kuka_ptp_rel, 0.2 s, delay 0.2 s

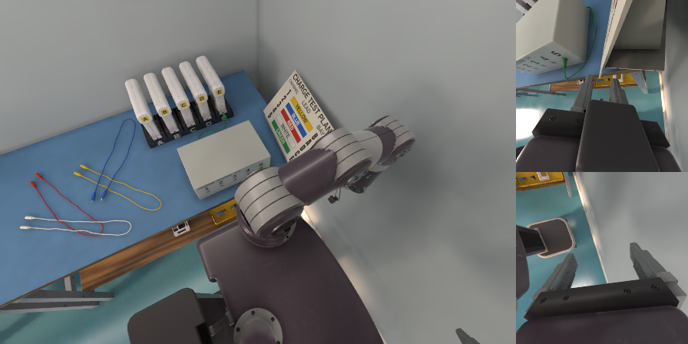R joints 14 -17 5 145 37 37 51, 303 -167 452, 32 29 -90, 95 -11 30, 94. L joints 3 81 15 81 114 -55 -51, 341 370 73, -35 73 -59, 80 -10 -60, 33. Torso joints 859. Base. Head 63 63. Camera -29 56 935, 21 41 -89, 89 -45 0

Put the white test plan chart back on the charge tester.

L: PTP_REL {A1 2.48, A2 0.68, A3 -0.53, A4 -1.23, A5 -1.40, A6 -0.38, A7 -1.67}
L: GRIP(25.7)
